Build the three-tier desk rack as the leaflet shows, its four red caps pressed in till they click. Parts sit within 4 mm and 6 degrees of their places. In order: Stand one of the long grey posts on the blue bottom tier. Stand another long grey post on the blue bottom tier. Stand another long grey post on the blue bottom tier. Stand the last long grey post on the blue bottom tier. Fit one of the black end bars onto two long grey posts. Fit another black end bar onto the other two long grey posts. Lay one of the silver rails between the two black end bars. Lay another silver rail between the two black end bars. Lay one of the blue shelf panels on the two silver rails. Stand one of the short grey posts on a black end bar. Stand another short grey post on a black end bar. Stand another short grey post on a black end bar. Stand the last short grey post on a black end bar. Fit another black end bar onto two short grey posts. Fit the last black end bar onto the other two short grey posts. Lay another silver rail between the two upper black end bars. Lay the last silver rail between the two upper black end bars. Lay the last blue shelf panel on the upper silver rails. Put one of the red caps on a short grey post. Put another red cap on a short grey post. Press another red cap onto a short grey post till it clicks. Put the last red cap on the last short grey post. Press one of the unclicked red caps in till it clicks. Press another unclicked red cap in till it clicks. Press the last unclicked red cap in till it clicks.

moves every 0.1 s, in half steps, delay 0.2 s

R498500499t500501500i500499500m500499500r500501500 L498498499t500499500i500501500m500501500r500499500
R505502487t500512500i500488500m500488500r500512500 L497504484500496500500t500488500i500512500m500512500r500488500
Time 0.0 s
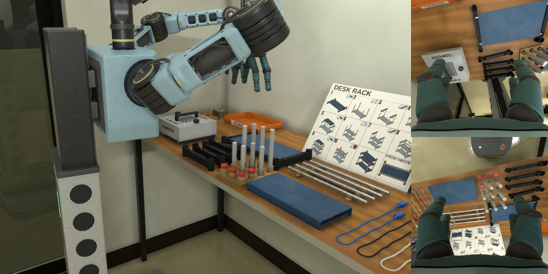C518 R536551521500600500458500591112t519434631i519566631m481566631r481434631e531508445 L528558618500600500542500409112t519566631i519434631m481434631r481566631e453515626

R514506467 L499512461500488500500
R530514436t500511500i500489500m500489500r500511500 L500526423500474500500t500489500i500511500m500511500r500489500
R546522404t500510499i500490499m500490499r500510499 L504536384500462500500t500489500i500511500m500511500r500489500
R561528380t500511500i500490500m500490500r500510500e482552404 L504546355500452500500t500489500i500511500m500511500r500489500
R567530363t500511500i500489500m500489500r500511500e471558398 L504552339500446500500t500489500i500511500m500511500r500489500
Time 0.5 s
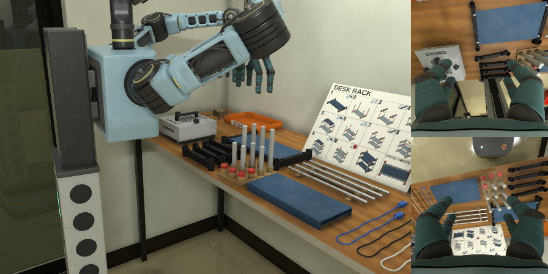C518 R539552516500600500458500591091t519447631i519554632m481554632r481446632e530510442 L528561612500600500549500413092t519553631i519446631m481446631r481554631e453515626

R571532358t500512500i500489500m500489500r500511500e466562402 L504554333500444500500t500489500i500511500m500511500r500489500
R572532356t500512500i500489500m500489500r500511500e463568410 L502556332498442499500t500489500i500511500m500511500r500489500
R570532362t500512500i500489500m500489500r500511500e462566422 L503556331498442499500t500489500i500511500m500511500r500489500
R565530368t500512500i500489500m500489500r500511500e462558435 L504558333498442499500t500488500i500511500m500511500r500489500e571486422
R554526388t500512500i500488500m500488500r500512500 L504558333498442499500t500495500i500512500m500512500r500488500e574488410
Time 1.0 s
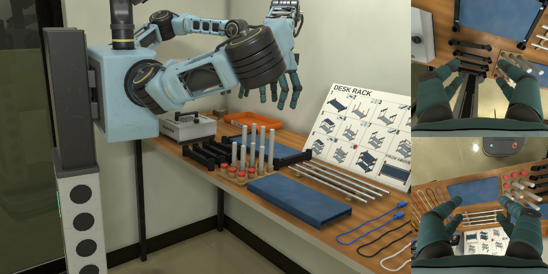C518 R553558490500600501457499591058t519465631i519539631m481539631r481461631e526522423 L530571581500600501577501436059t519536631i519461632m481461632r481539632e462513619

R541520413t500511500i500488500m500488500r500512500 L504558333499442497500t500494500i500505500m500505500r500495500
R525512443t500506500i500488500m500488500r500512500 L503564335499444497500i500506499m500506499r500494499
R513506471t500504500i500494500m500494500r500506500 L502572339499446497500t500494499i500506499m500506499r500494499
Ri500498499m500498499r500502499 L502584345498448499500t500489497i500515496m500515496r500485496
Rt500506498i500492497m500492497r500508497 L503596354496450499500t500500499i500501500m500501500r500499500
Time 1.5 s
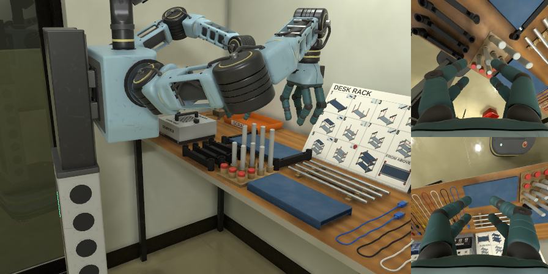C518 R563562471500600501458499591027t519479631i519523632m481523632r481477632e519531413 L532583548500600501595501470037t519526632i519473631m481473631r481527631e476511602

Rt500501500i500498500m500498500r500502500 L503608371496454499500t500503501
L502616390497462497500
Ri500501501m500501501r500499501 L501610417499472497500t500502501r500503501
L501592441499480497500e525562443
Rt500499500 L499562463499488497500e518554468
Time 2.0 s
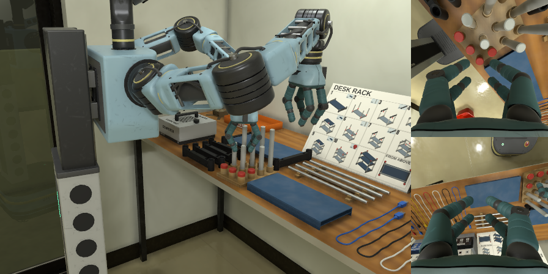C518 R563563470500600500458500591021t519482631i519519631m481519631r481481631e519531412 L532603522499600501600501501033t519525631i519476631m481476631r481524631e488519580

L499534480e509534486
hold
hold
L497500501
hold
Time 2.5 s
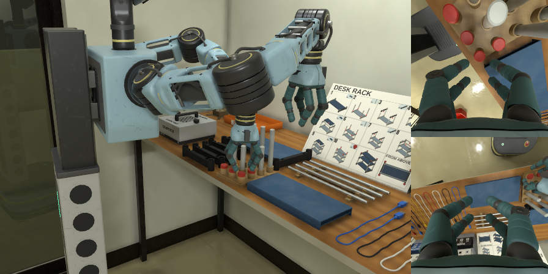C518 R563563470500600500458500591022t519481631i519519631m481519631r481481631e519531412 L533613515500600500600500508034t519525631i519475631m481475631r481525631e492528573

hold
R497498501
hold
R495496502
L495498502
R495496502
hold
L497498501
hold
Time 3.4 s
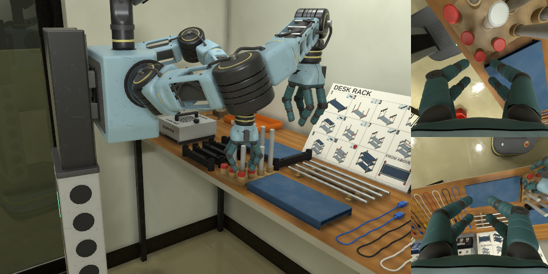C518 R563562470500600500458500591022t519481631i519519631m481519631r481481631e519531412 L532613516500600500600500508034t519525631i519475631m481475631r481525631e492527573

hold
L497502501
L497516501e506522502
L499534502e508536503
L499546502e509548503
L499548502e508548501
L497536501e506538502
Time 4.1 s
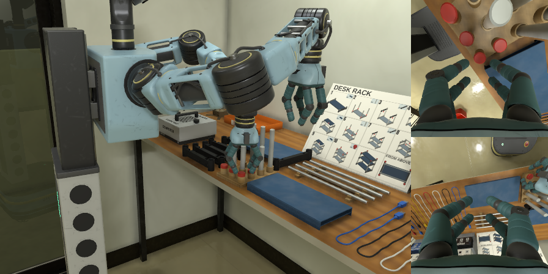C518 R563562470500600500458500591022t519481631i519519631m481519631r481481631e519531412 L533616516500600500600500508034t519525631i519475631m481475631r481525631e492530573

Le502518501
hold
hold
hold
hold
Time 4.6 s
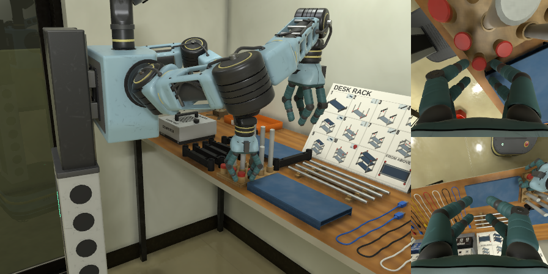C518 R563562470500600500458500591022t519481631i519519631m481519631r481481631e519531412 L533622516500600500600500508034t519525631i519475631m481475631r481525631e493536574

Lt500489500i500511500m500511500r500489500
Lt500492498i500511497m500511497r500489497
Lt500496500i500504500m500504500r500496500
Lt500499500m500504500r500495500
Lt500501500
Lm500503501
Lt500489496i500517494m500513494r500486494
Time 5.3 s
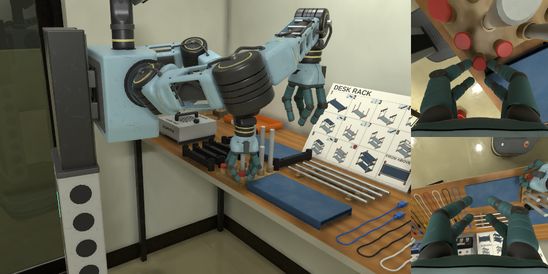C518 R563562470500600500458500591022t519481631i519519631m481519631r481481631e519531412 L533622516500600500600500508023t519519631i519480631m481483630r481517631e493535574

Lt500477490i500533484m500529484r500472484
Lt500470484i500542473m500537473r500463473
Lt500472485i500540473m500528479r500472479
L497492501t500473486i500540474m500527481r500473480
L497478501t500474487i500539475m500526482r500474481
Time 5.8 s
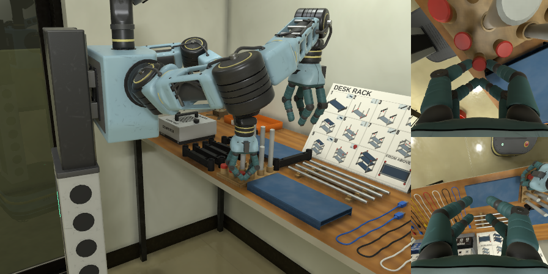C518 R563562470500600500458500591022t519481631i519519631m481519631r481481631e519531412 L533622516500600500600500508018t519516630i519482631m481495627r481505627e493535574

L497460503500498500500
L495440507
L491416520i500539476m500525483r500475482
L483390541500498500500
L474380565500498500500
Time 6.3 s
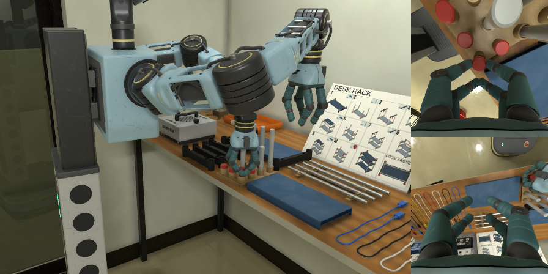C518 R563562470500600500458500591022t519481631i519519631m481519631r481481631e519531412 L533617516500600500600500508018t519516630i519482631m481495626r481505627e493533575

L464382591500496500500t500475488i500538476
L458404615500494500500r500475483
L450430635
L446464646501492503500
L442500651501492503500
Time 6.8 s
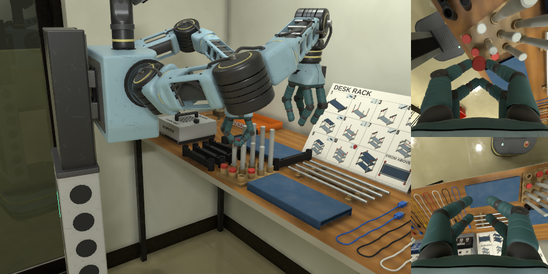C518 R563562470500600500458500591022t519481631i519519631m481519631r481481631e519531412 L528596529501600500599499511018t519516630i519482631m481495627r481505627e486519590

L442534651501492503500
L444556648501492503500
L444570646
L445576644501494503500e417532587
L447576638502494501500
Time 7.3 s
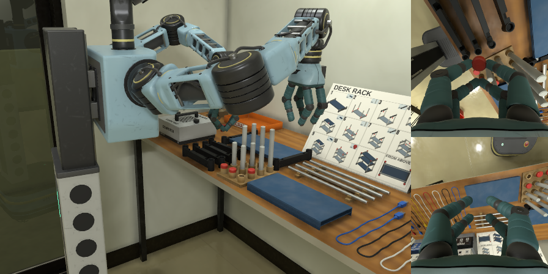C518 R563562470500600500458500591022t519481631i519519631m481519631r481481631e519531412 L518596557501600500599499516018t519516630i519482631m481495627r481505627e471517614

L447574632502492501500
L454564613
L463552589e439544546
L475536561502498501500e456542533
L485520535e473528520
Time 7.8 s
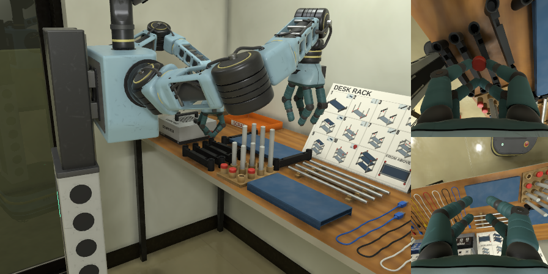C518 R563562470500600500458500591022t519481631i519519631m481519631r481481631e519531412 L509610583500600500598500520018t519516630i519482631m481495627r481505627e454524629

hold
hold
hold
hold
hold
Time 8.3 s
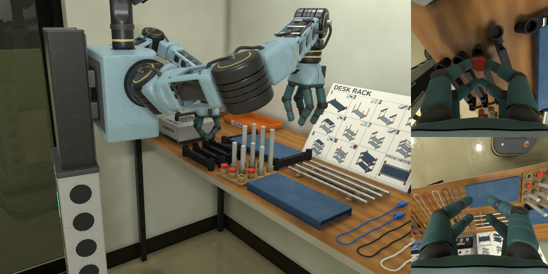C518 R563562470500600500458500591022t519481631i519519631m481519631r481481631e519531412 L506614591500600500598500521018t519516630i519482631m481495627r481505627e449529633

L497504501499500502500
L499510502499500504500
L499514504498500506500
L500514504498500506500
L499514502
L499514502
L497514501
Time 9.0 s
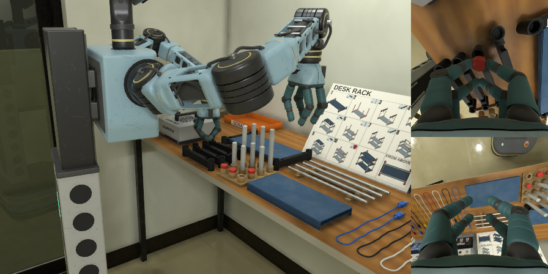C518 R563562470500600500458500591022t519481631i519519631m481519631r481481631e519531412 L506616592498600499598502521018t519516630i519482631m481495627r481505627e450530633

L497510501
L498498499
L497498501
hold
hold
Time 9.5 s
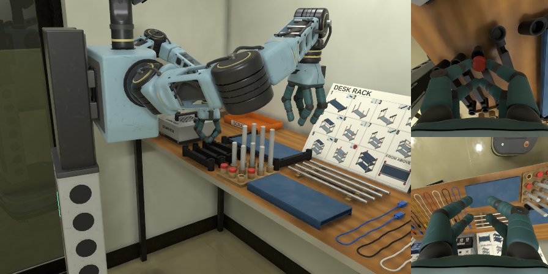C518 R563562470500600500458500591022t519481631i519519631m481519631r481481631e519531412 L506617592497600500598503521018t519516630i519482630m481495627r481505627e451531633

hold
hold
L497496501
L494494504
L493492508
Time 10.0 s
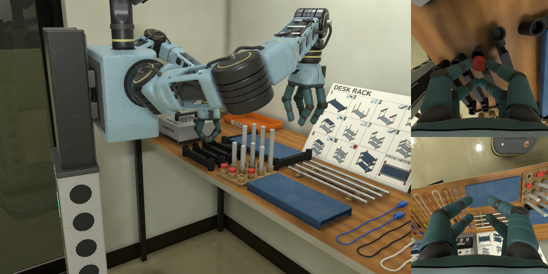C518 R563562470500600500458500591022t519481631i519519631m481519631r481481631e519531412 L506617592497600499598503521018t519516630i519482631m481495627r481505627e450531633

L490494511
L490500511
L493504508
L497512503499500502500
L497516501t500476489
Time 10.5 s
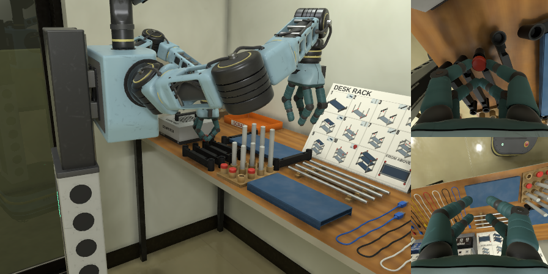C518 R563562470500600500458500591022t519481631i519519631m481519631r481481631e519531412 L505616593497600499598503521018t519516630i519482631m481495627r481505627e448531633

L498520499
L498520499
hold
Lm500524484r500476483
hold
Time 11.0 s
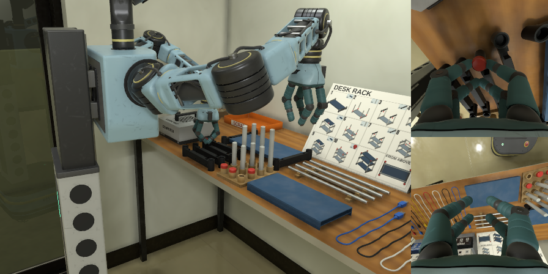C518 R563562470500600500458500591022t519481631i519519631m481519631r481481631e519531412 L504620593496600499598504521018t519516630i519483630m481495627r481505627e449532633

hold
L497490501
L497476501
L494458498
L487452489501500498500
L472466471501500496500
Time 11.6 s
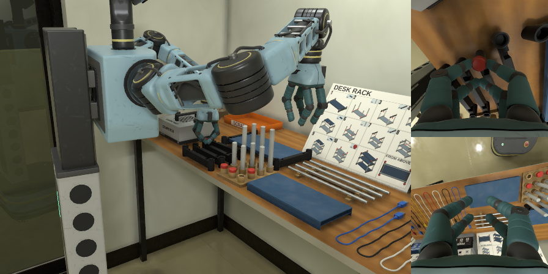C518 R563562470500600500458500591022t519481631i519519631m481519631r481481631e519531412 L504619593496600499598504521018t519516630i519482630m481495627r481505627e449532633

L457486454502500494500
L454504451502500494500
L458510457500500494500e498496499
L472508473
hold
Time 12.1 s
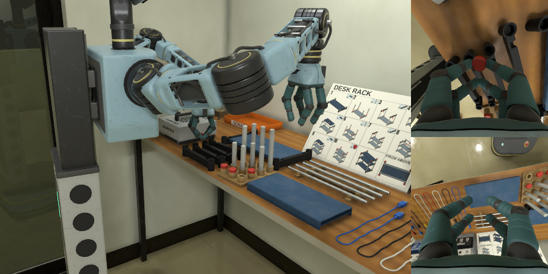C518 R563562470500600500458500591022t519481631i519519631m481519631r481481631e519531412 L500614588499600500598501521018t519516630i519482630m481495627r481505627e446530634

hold
hold
hold
L497502501
L497506501499500504500
L496510499498500506500
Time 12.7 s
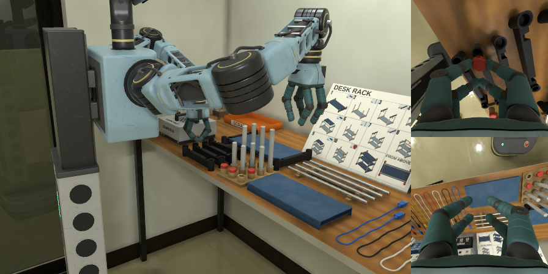C518 R563562470500600500458500591022t519481631i519519631m481519631r481481631e519531412 L496615584500600500598500521018t519516630i519482630m481495627r481505627e446529634

L496512499497500508500
L496514499
L496514500
L497514501
L498512499
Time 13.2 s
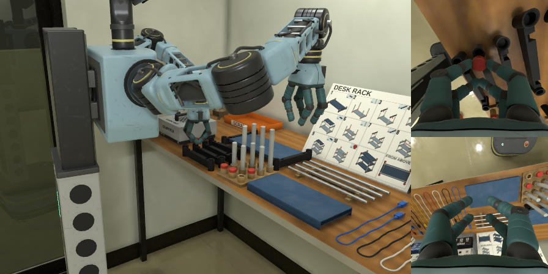C518 R563562470500600500458500591022t519481631i519519631m481519631r481481631e519531412 L496617584497600499598503521018t519516630i519482630m481495627r481505627e447530634

L498498499
hold
L497498501
hold
hold
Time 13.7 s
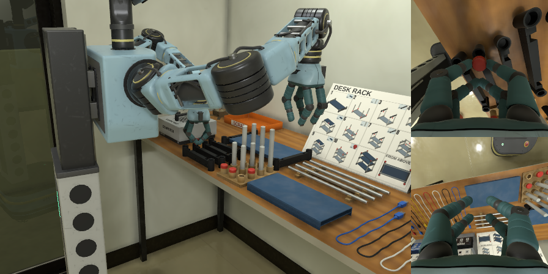C518 R563562470500600500458500591022t519481631i519519631m481519631r481481631e519531412 L496617584497600499598504521018t519516630i519483630m481495627r481505627e448530634

hold
L497496503
L496494505
L490492509
L487494512e483512506
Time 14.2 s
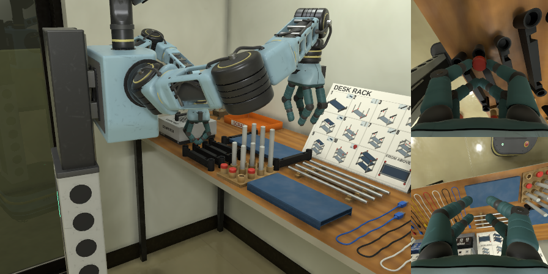C518 R563562470500600500458500591022t519481631i519519631m481519631r481481631e519531412 L496617585497600499598504521018t519516630i519483630m481495627r481505627e447531634

L490500511e481516510
L493506506e488520509
L497512503
L497516501502500501500
L497518501
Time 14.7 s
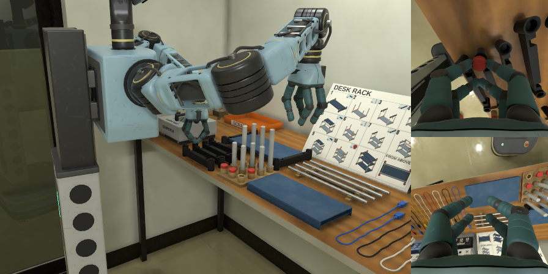C518 R563562470500600500458500591022t519481631i519519631m481519631r481481631e519531412 L494617586497600498598504521018t519516630i519483630m481495627r481505627e444532635

L497520501
hold
L498508499
L498502499
hold
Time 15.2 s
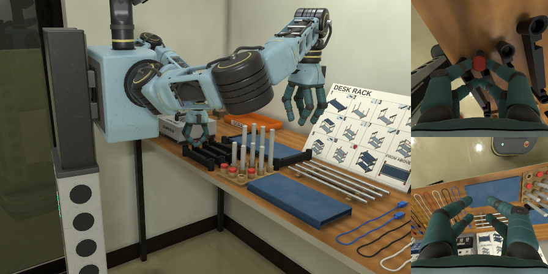C518 R563562470500600500458500591022t519481631i519519631m481519631r481481631e519531412 L494620586496600499598504521018t519516630i519483630m481495627r481505627e445534635

hold
L498488499
L501472498
L510454495500498500500
L530448488501494498500
L572462473501488498500
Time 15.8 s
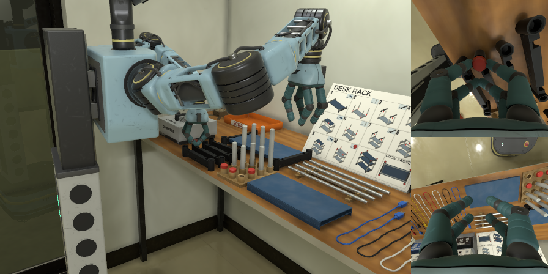C518 R563562470500600500458500591022t519481631i519519631m481519631r481481631e519531412 L495618586496600499598504521018t519516630i519483630m481495627r481505627e445534635

L613480459501480498500
L646498445501476496500
L659506437500474496500
L658508436500474494500e626514408
L648508439500476494500
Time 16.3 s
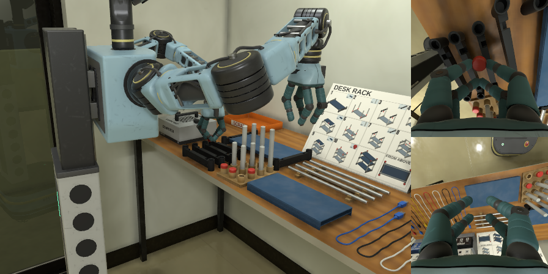C518 R563562470500600500458500591022t519481631i519519631m481519631r481481631e519531412 L513613580497600500595503531018t519516630i519483630m481495627r481505627e457531629

L620506451500480494500
L590504463500484494500
L555502478
hold
L510500497
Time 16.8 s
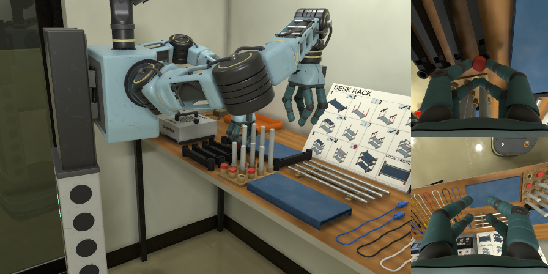C518 R563562470500600500458500591022t519481631i519519631m481519631r481481631e519531412 L538614570499600500590501544018t519516630i519483630m481495627r481505627e478535613

hold
hold
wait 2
L499504502499500502500
L500508504
L500512504497500503500
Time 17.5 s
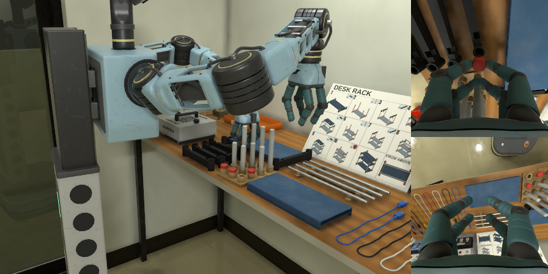C518 R563562470500600500458500591022t519481631i519519631m481519631r481481631e519531412 L541614569500600500589500545018t519516630i519483630m481495627r481505627e480535611

L500514504497500503500
L499514504
L499514502
L497514501
hold
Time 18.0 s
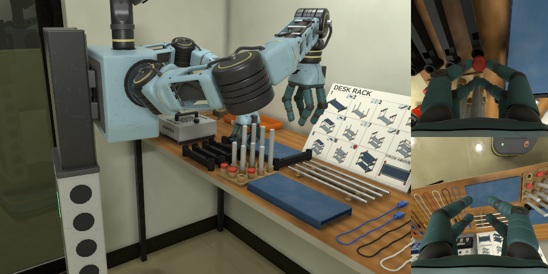C518 R563562470500600500458500591022t519481631i519519631m481519631r481481631e519531412 L541617570498600499589502546018t519516630i519483630m481495627r481505627e480537610

L497498501
hold
hold
hold
hold
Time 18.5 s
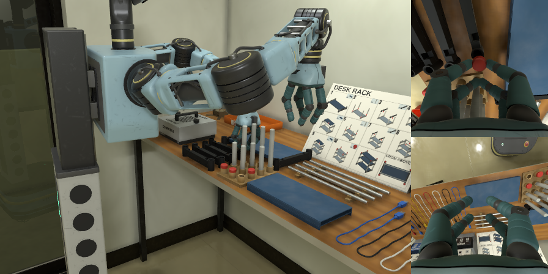C518 R563562470500600500458500591022t519481631i519519631m481519631r481481631e519531412 L541617570498600499589502545018t519516630i519483630m481495627r481505627e481538610

hold
L495496502
L493492506
L490492509
L487494512
L489500513
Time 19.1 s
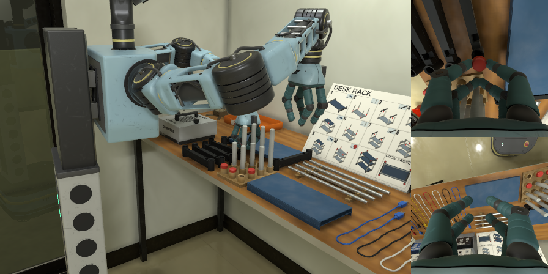C518 R563562470500600500458500591022t519481631i519519631m481519631r481481631e519531412 L541617570498600499589502545018t519516630i519483630m481495627r481505627e480537610

L492504510
L494510504
L496516500
L497518501
L497520501
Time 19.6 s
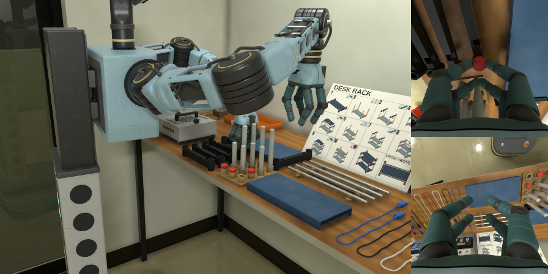C518 R563562470500600500458500591022t519481631i519519631m481519631r481481631e519531412 L539617572498600498589502545018t519516630i519483630m481495627r481505627e479537612

hold
hold
hold
L498488499
L498474499
L499450497
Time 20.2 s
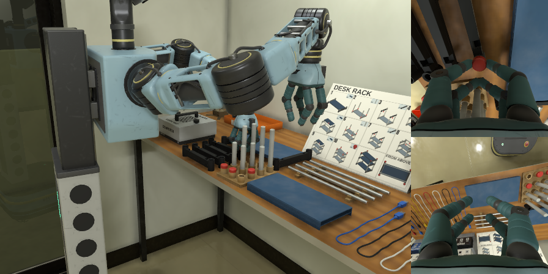C518 R563562470500600500458500591022t519481631i519519631m481519631r481481631e519531412 L539620572498600499589502545018t519516630i519483630m481495627r481505627e479539612

L496428494
L495396485500502500500
L494368476500504500500
L493350466500508500500t500477489r500476484
L491346454500510500500
